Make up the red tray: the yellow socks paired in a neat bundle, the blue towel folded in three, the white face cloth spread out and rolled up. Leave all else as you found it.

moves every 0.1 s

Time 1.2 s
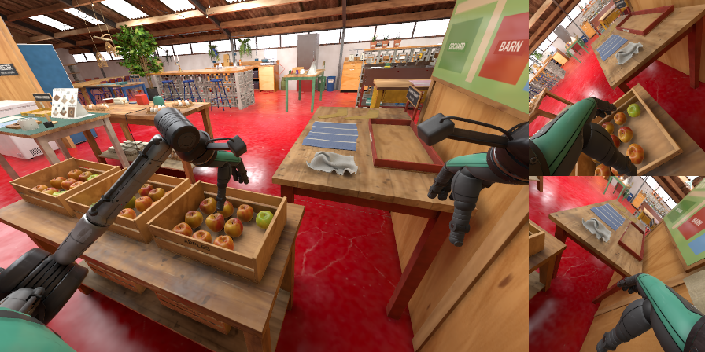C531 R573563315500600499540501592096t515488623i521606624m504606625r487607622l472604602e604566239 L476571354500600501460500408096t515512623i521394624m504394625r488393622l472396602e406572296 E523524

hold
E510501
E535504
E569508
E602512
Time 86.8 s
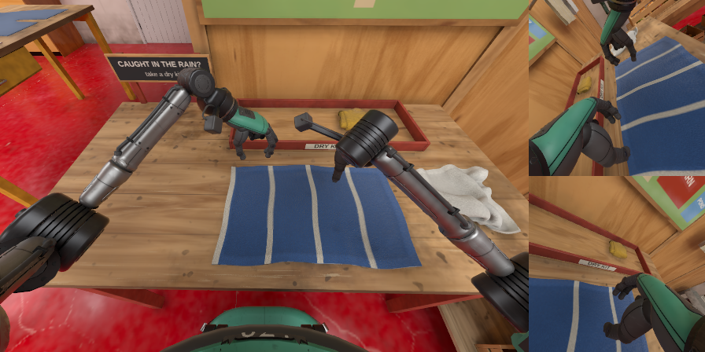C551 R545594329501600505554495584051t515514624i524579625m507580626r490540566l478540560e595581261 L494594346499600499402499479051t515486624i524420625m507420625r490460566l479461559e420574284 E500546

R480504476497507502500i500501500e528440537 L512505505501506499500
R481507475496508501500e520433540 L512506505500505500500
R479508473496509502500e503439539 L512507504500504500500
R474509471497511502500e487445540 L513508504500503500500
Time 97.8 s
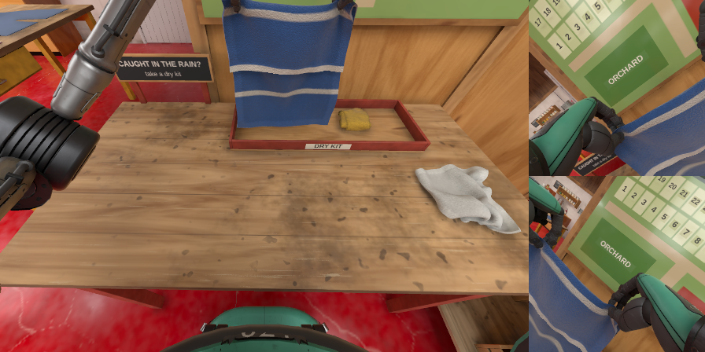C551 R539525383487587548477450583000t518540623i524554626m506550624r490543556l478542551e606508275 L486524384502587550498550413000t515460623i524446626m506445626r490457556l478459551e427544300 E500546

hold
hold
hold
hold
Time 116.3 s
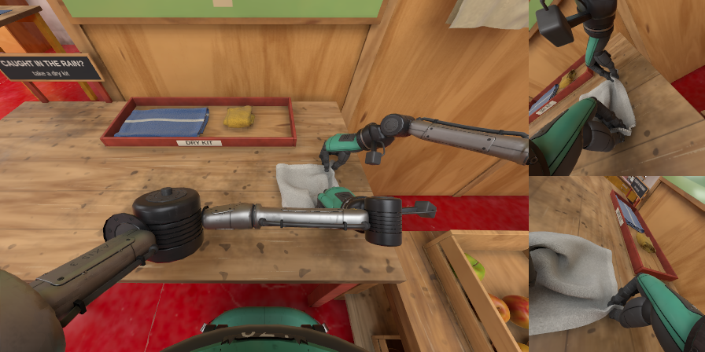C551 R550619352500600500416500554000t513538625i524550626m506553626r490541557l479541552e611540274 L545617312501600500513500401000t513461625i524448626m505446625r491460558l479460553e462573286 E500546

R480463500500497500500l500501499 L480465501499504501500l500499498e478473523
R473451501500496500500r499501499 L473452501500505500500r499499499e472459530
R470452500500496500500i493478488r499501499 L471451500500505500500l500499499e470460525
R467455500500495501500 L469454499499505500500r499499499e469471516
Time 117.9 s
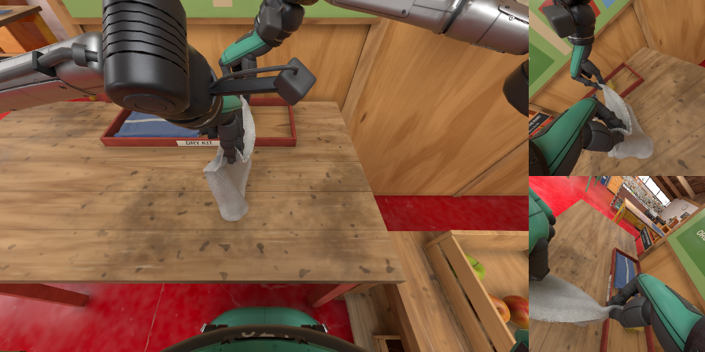C551 R485561355500600500404500529000t514538625i525550626m506553626r490543556l478542551e576518297 L484559313501600499491499400000t513461625i524448626m505446625r490457556l478458551e400531289 E500546

R449483501500497500500 L451483501495502500500
R448491500 L449490501494501501500
R447496501 L447495501493500501500
R446498501e445499500 L446498500492500501500
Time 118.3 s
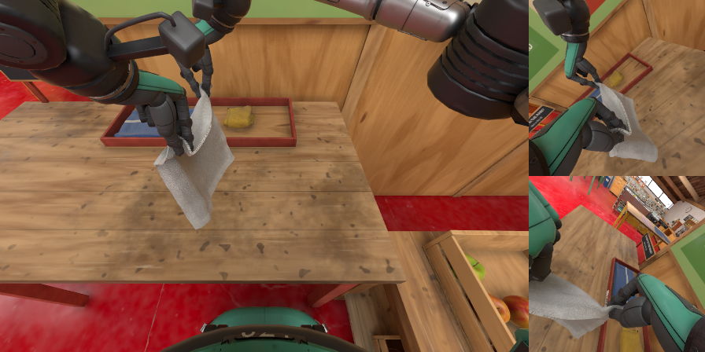C551 R463557355500600499404501527000t514538625i525550626m506553626r490543556l478542551e556516300 L462556313499600490491490401000t513461625i524448626m505446625r490457556l478458551e383531271 E500546

R449499500e447499495 L449499500492500501500
R467500500 L467499500495500501500
R488500500501500501500
R501500501 L501500500
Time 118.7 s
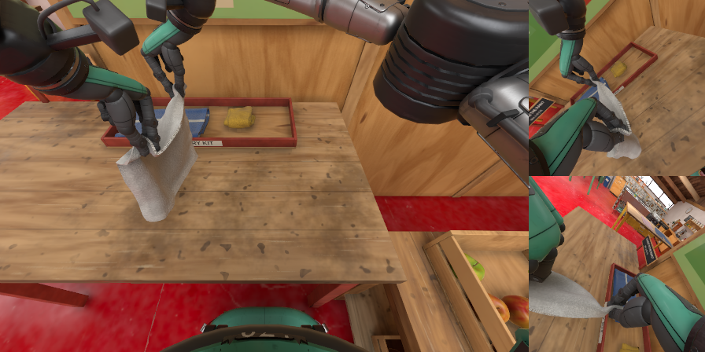C551 R452557355500600500404500527000t514538625i525550626m506553626r490543556l478542551e541517299 L451556313499599485490485402000t513461625i524449626m505446625r490457556l478458551e377530259 E500546

hold
hold
hold
R498499500 L498500499
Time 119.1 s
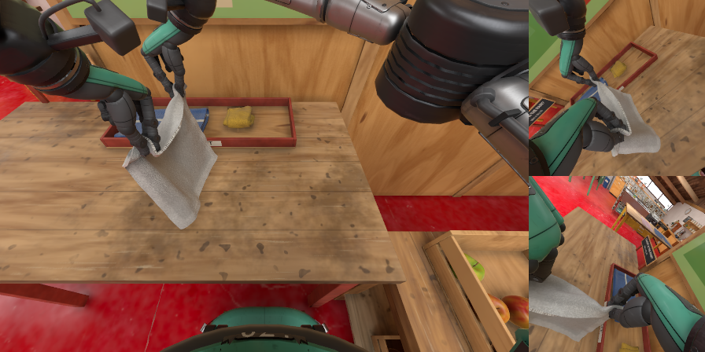C551 R451557355500600500404500527000t514538625i525550626m506553626r490543556l478542551e541517299 L451556313498599485491484402000t513461625i524449626m505446625r490457556l478458551e377530259 E500546

R498499500
hold
hold
hold
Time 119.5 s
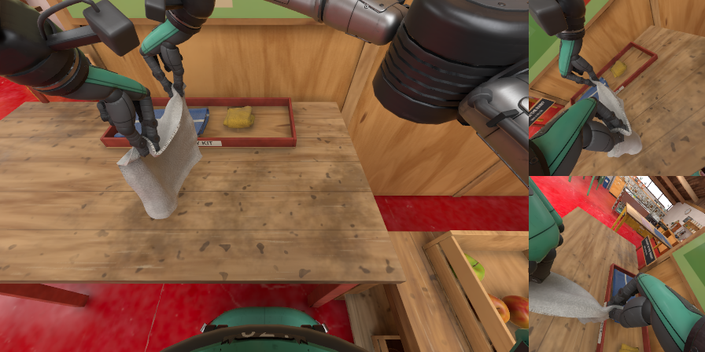C551 R451557355500600500404500527000t514538625i525550626m506553626r490543556l478542551e540517299 L451556313498599485491484402000t513461625i524449626m505446625r490457556l478458551e376530259 E500546

hold
hold
hold
hold
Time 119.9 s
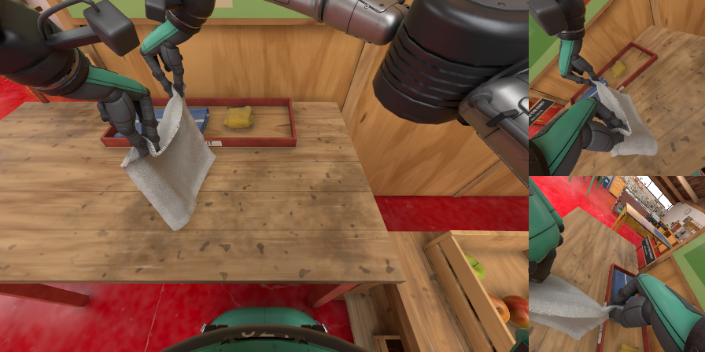C551 R451557355500600500404500527000t514538625i525550626m506553626r490543556l478542551e540517299 L451556313498599485491485402000t513461625i524449626m505446625r490457556l478458551e376530259 E500546

hold
hold
hold
hold
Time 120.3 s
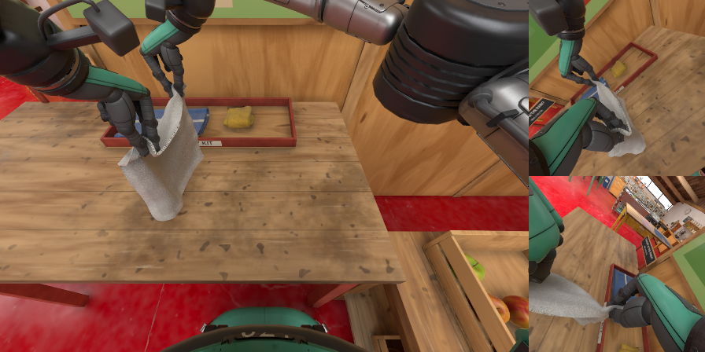C551 R451557355500600500404500527000t514538625i525550626m506553626r490543556l478542551e540517299 L451556313498599485491485402000t513461625i524449626m505446625r490457556l478458551e376530259 E500546

hold
hold
hold
hold
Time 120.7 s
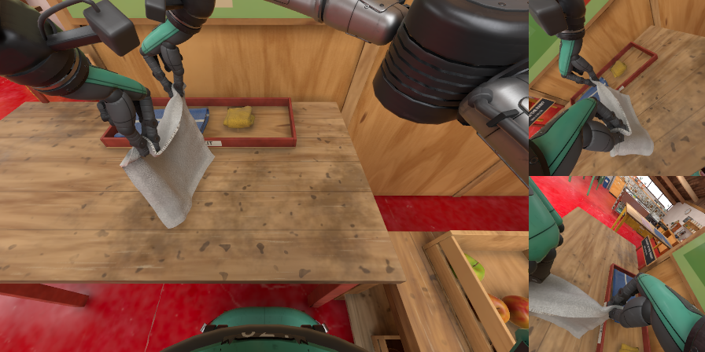C551 R451557355500600500404500527000t514538625i525550626m506553626r490543556l478542551e540517299 L451556313498599485491485402000t513461625i524449626m505446625r490457556l478458551e376530259 E500546

hold
hold
hold
hold
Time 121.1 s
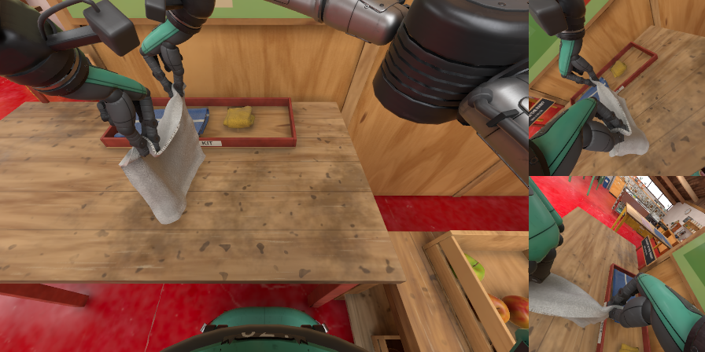C551 R451557355500600500404500527000t514538625i525550626m506553626r490543556l478542551e540517299 L451556313498599485491485402000t513461625i524449626m505446625r490457556l478458551e376530259 E500546

hold
hold
hold
hold
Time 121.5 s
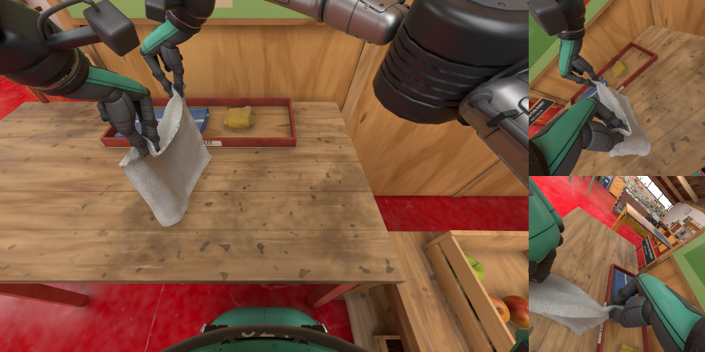C551 R451557355500600500404500527000t514538625i525550626m506553626r490543556l478542551e540517299 L451556313498599485491485402000t513461625i524449626m505446625r490457556l478458551e376530259 E500546

hold
hold
hold
hold
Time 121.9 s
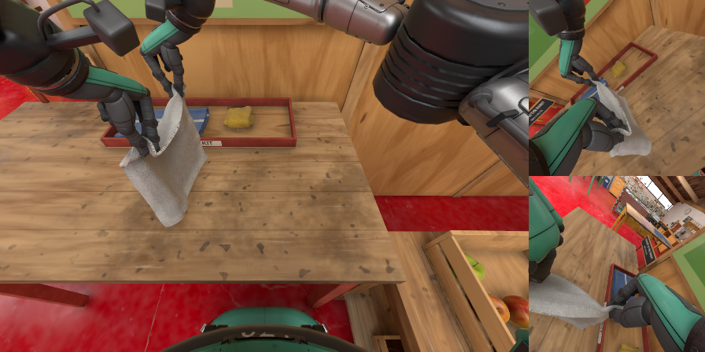C551 R451557355500600500404500527000t514538625i525550626m506553626r490543556l478542551e540517299 L451556313498599485491484402000t513461625i524449626m505446625r490457556l478458551e376530259 E500546

hold
hold
hold
hold
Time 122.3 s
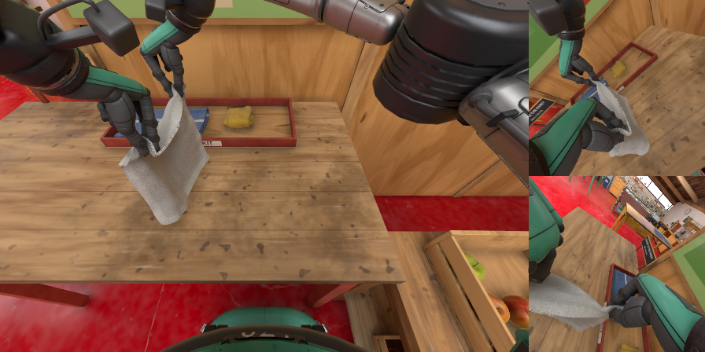C551 R451557355500600500404500527000t514538625i525550626m506553626r490543556l478542551e540517299 L451556313498599485491485402000t513461625i524449626m505446625r490457556l478458551e376530259 E500546

hold
hold
hold
hold
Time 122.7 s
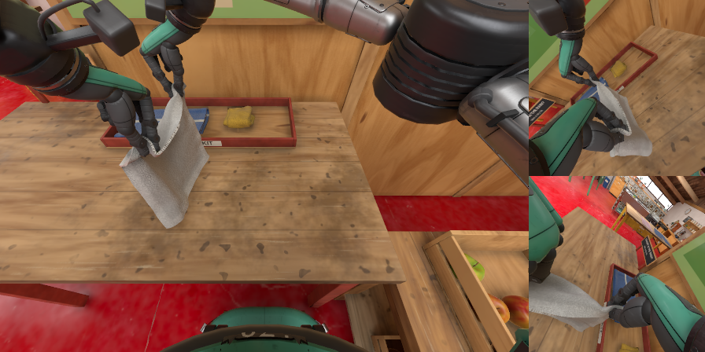C551 R451557355500600500404500527000t514538625i525550626m506553626r490543556l478542551e540517299 L451556313498599485491485402000t513461625i524449626m505446625r490457556l478458551e376530259 E500546

hold
hold
hold
hold
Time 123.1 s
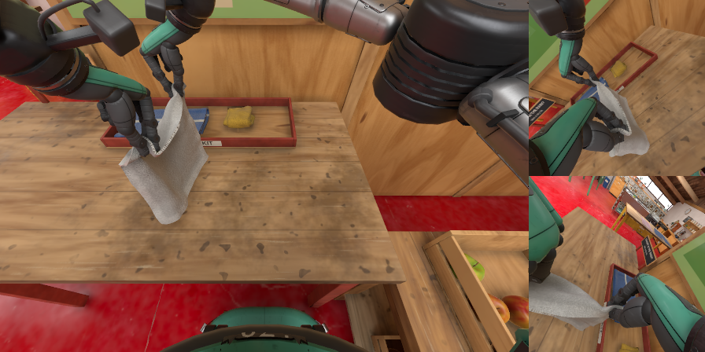C551 R451557355500600500404500527000t514538625i525550626m506553626r490543556l478542551e540517299 L451556313498599485491485402000t513461625i524449626m505446625r490457556l478458551e376530259 E500546

hold
R506513501 L506513500500492500500
R512526501 L511526500500484500500
R517533502 L516533501500481500500
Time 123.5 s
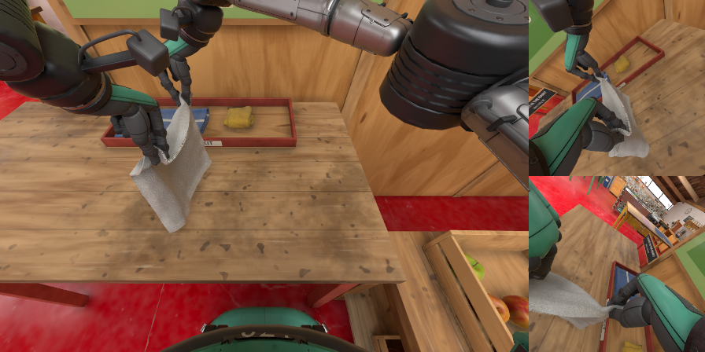C551 R454564356500600500404500527000t514538625i525550626m506553626r490543556l478542551e544519300 L454563313501599484505484401000t513461625i524449626m505446625r490457556l478458551e378532262 E500546

R518532503 L518533502500481500500e513509524
R521533502500501500500e522511504 L521533501501482501500
R525535501500502500500e526510503 L524534500502483502500
R531534501500503500500 L530534500503485502500
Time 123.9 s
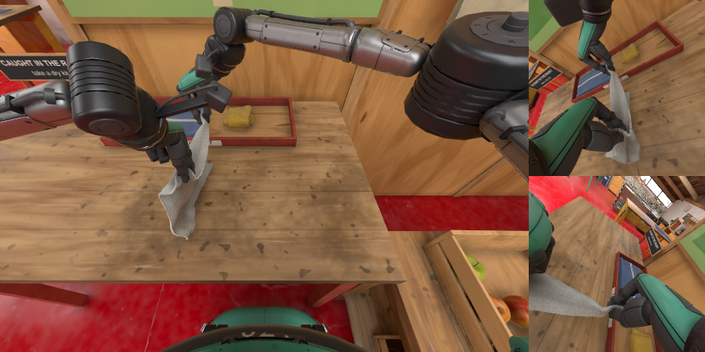C551 R463578356500600500404500529000t514538625i525550626m506553626r490543556l478542551e553524301 L463576314503599487529486405000t512461625i524449626m505446625r490457556l478458551e385536273 E500546

R535536501500503500500 L535536500504486502500
R538535502500503500500 L538535500504487502500e540517537
R539536502499503500500 L539536500504487502500e544505536
R538535502500504500500 L538535500505488502500e548496534
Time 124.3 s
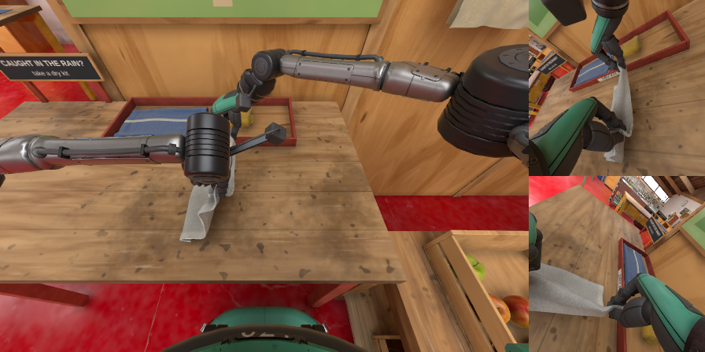C551 R479593357499600500406500533000t514538625i525550626m506553626r490543556l478542551e567530301 L478592314503600493547492412000t512461625i524449626m505446625r490457556l478458551e401543288 E500546

R538535501500504499500 L538535500505488502500e551491532
R538534500500504499500 L537533499504488502500e555489528
R538531501500504500500 L537530500503489502500e557488523
R538525501500504500500 L537524501503490501500e555493516
